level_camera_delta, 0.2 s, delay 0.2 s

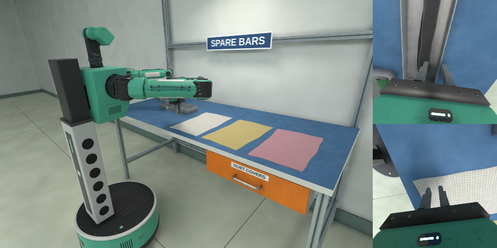R -82 439 1383, 0 100 0, 71 0 71, 20. L -157 416 1752, 0 100 -1, -69 -1 -72, 35. Base. Camera 1332, -2 36 93, 100 5 0

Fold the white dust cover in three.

R500500500 L438504469500500500495 B500500500
